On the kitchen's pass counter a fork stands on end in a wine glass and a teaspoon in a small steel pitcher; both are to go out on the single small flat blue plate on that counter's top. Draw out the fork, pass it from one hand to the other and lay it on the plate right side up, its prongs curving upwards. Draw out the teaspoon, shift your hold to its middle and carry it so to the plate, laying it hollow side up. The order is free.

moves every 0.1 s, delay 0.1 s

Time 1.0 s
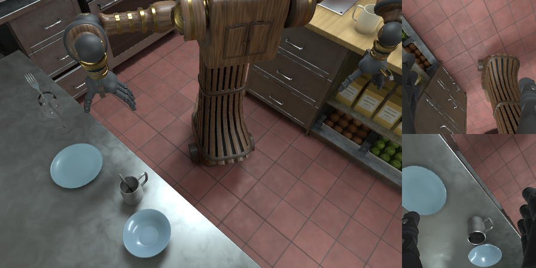C555 R430693414500600500598500522126t500425645i523574647m500574647r477574647e402672486 L656712456499600500402499479126t500576645i523426647m500426647r477426647e664610530

hold
R500498500 L500498500
R500494500e500494500 L500494500e500495500
R500489501e500491499 L500489501e501489500
R500484500e500485499 L500484501e501484500
R500479500e500478501 L500479500e500480500
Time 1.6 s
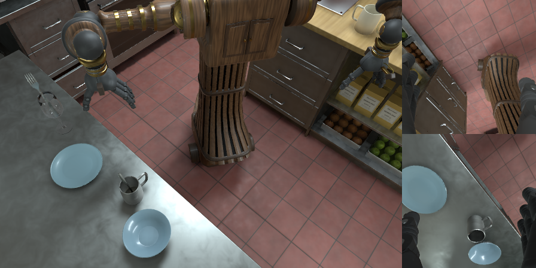C555 R430690414500600500598500522126t500425645i523574647m500574647r477574647e402669486 L656709456499600500402499479126t500576645i523426647m500426647r477426647e664608530

R500474500e499467505 L500475500e499477501
R500472500e500447512 L500473501e498476502
R500474500e501448511 L500474501e498477501
R501476501e501464505 L500477501e499479500
R501479500e500476501 L500479500e500480500
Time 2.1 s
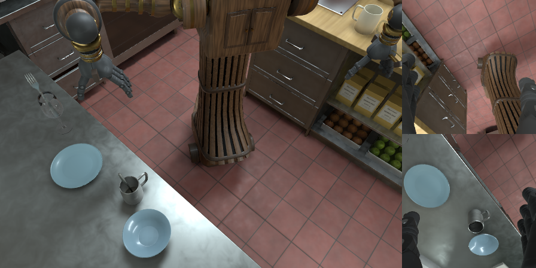C555 R430676414500600500598500522126t500425645i523574647m500574647r477574647e402648490 L656695456499600500402499479126t500576645i523426647m500426647r477426647e664595530

R500481499e500481500 L500481499e500480499
R499482499e499492497 L500482499e501481499
R500480500e499491497 L500480500e501480499
R500477500e501472502 L500477501e500478501
R500478501e500477501 L500479501e500479500
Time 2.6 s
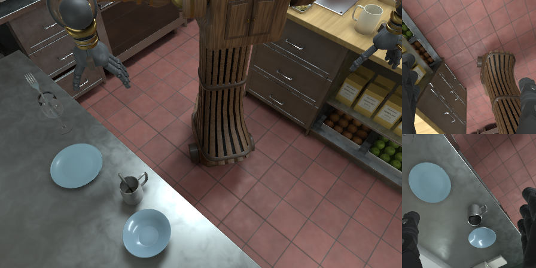C555 R430665413500600500598500522126t500425645i523574647m500574647r477574647e402639489 L656684456499600500402499479126t500576645i523426647m500426647r477426647e664584530

R500479501e500479500 L500480501e499479499
R499479502e500478501 L498479503e500480500
R499480502e500477501 L499479503e501481502
R501481500e500476501 L501481501e503483501
R502481497e501472502 L502481499e502482500
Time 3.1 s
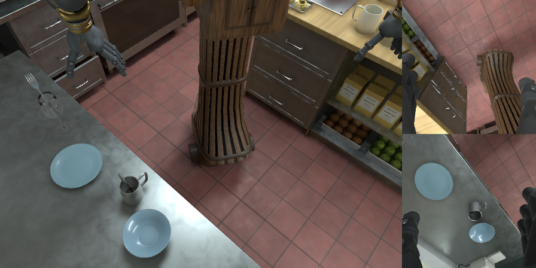C555 R429654415500600500598500522126t500425645i523574647m500574647r477574647e402625491 L656673456500600499402499479126t500576645i523426647m500426647r477426647e664573530

R502480497e501472501 L502481499e501481500
R501479500e500477501 L501479501e500479500
R499480503e499490497 L499480501e499479498
R497485503e498530483 L498484500e500480496
R498491500e499520489 L498491499e500486496
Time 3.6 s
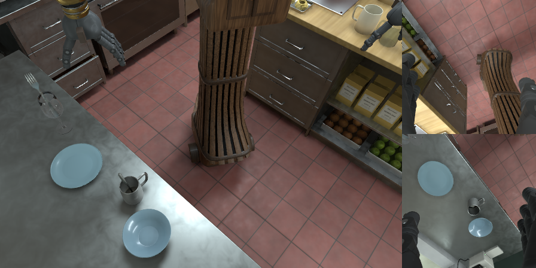C555 R430643414500600500598500522126t500425645i523574647m500574647r477574647e403613490 L657662457499600499402499479126t500576645i523426647m500426647r477426647e664562531

Re500502497 L498496497
R500500500
Re500501500
hold
hold
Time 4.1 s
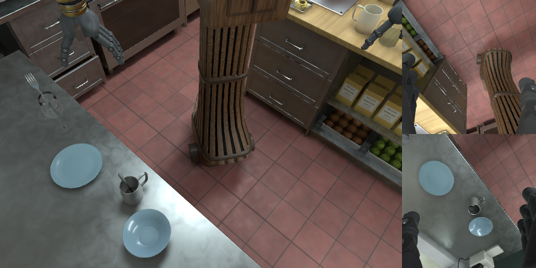C555 R430642413500600500598500522126t500425645i523574647m500574647r477574647e402619487 L656661456499600500402499479126t500576645i523426647m500426647r477426647e664559529

R500502498500499498500t500504500i500496500m500496500r500496500 L499499501
R501507492499499497500t500512500i500488500m500488500r500488500
R502513486498498494500
R504518481497498492500t500507501i500501500m500501500r500501500e501509496
R506522475495498490500t500509502i500498501m500498501r500498501e500501500
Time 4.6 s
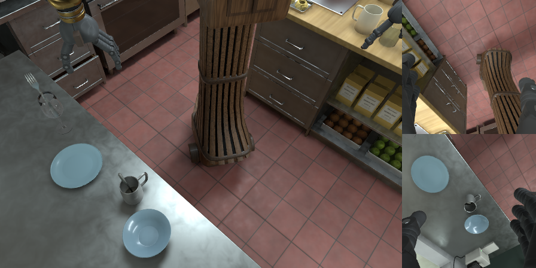C555 R430646409507600498597494524110t500435646i523563647m500563647r477563647e402621486 L656661456499600500402499479126t500576645i523426647m500426647r477426647e664559529

R508524471492499488500t500500499i500497499m500497499r500497499e500497501
R512524469490500486500i500497499m500497499r500497499e500500499
R515522469489501486500t500500498i500498499m500498499r500498499e501509496
R516520471490501486500t500505500i500498500m500498500r500498500e500497498 L500499499
R516519475492501485500t500499500i500498500m500498500r500498500e500494501
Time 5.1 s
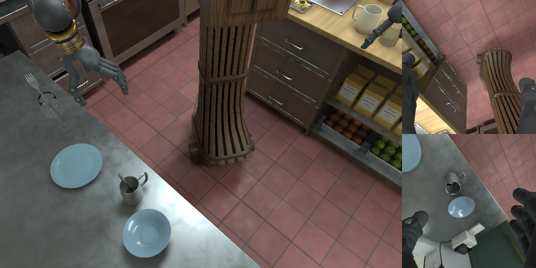C555 R437659394530594483593475527108t500437645i523562647m500562647r477562647e402622485 L656661456499600500402499479126t500576645i523426647m500426647r477426647e664559530

R514517480493500484500t500503501i500497501m500497501r500497501e501494498
R513517484494499483500t500499500i500499500m500499500r500499500e501506499
R511515487494500484500i500501500m500501500r500501500e500507499 Le500500500
R510514488495501485500t500499499m500501499r500501499e501492497
R509514489495501486500i500501500m500501500r500501500e505479494
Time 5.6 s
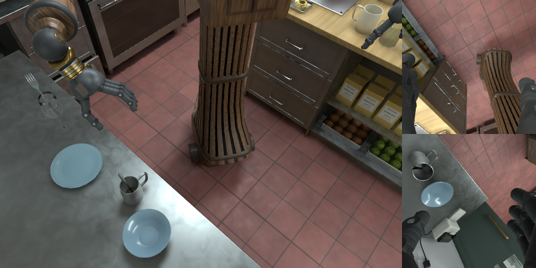C555 R444669384556579473582452531104t500438646i523560647m500560647r477560647e403622485 L656661456499600500402499479126t500576645i523426647m500426647r477426647e665558529

R509513487494501486500e505476491
R510514486493502485500
R511513485492504486500
R510512484490506487500
R509512485489507489500
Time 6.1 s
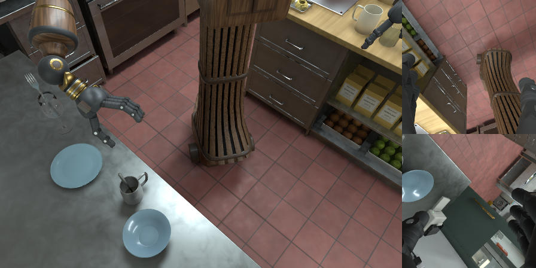C555 R450676376572558462569437535106t500438645i523561647m500561647r477561647e406611479 L656661456499600500402499479126t500576645i523426647m500426647r477426647e664559529

R508510485488508490500
R506509485488510492500
R503509485489511494500 L501500501
R498508485490512496500
R494508485491513497500
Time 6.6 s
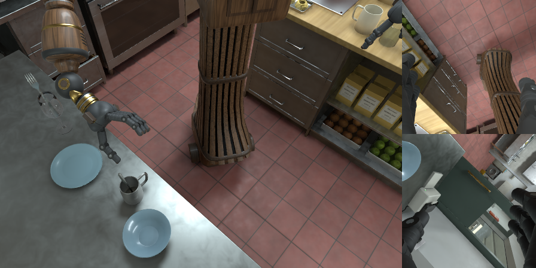C555 R453681367570537439566434537106t500438645i523561647m500561647r477561647e408611474 L656661456499600500402499479126t500576645i523426647m500426647r477426647e664559529

R490507485491514498500
R485506486492515500500
R481505486492516500500
R479505486493517501500
R478506486493518502500
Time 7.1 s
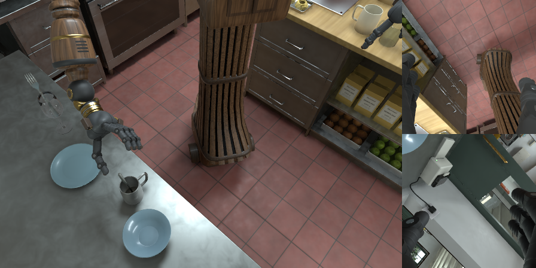C555 R445685359551525418574438527106t500438645i523561647m500561647r477561647e410612470 L656661456499600500402499479126t500576645i523426647m500426647r477426647e664559529

R476506488493518502500
R474507491494518502500
R472506496495519502500 L500499502
R472507497496519503500
R471509498497519503500
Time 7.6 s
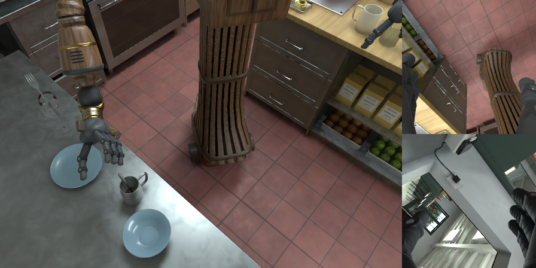C555 R431689354520517404582443507106t500438645i523561647m500561647r477561647e414611464 L656661457499600499402499479126t500576645i523426647m500426647r477426647e664559530

R471511500497519503500
R471511504498519504500 L500500498
R472511508499519504500
R471511512499519503500
R472511515500519503500 L500499503
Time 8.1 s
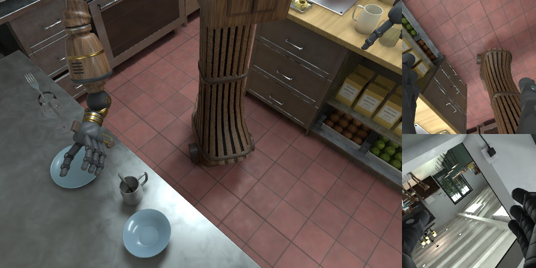C555 R414695356485514402584449480106t500438645i523561647m500561647r477561647e418613457 L656661455499600500402499479126t500576645i523426647m500426647r477426647e664559529

R473512517501519504500
R475511517501518504500
R484507512501512502500
hold
hold
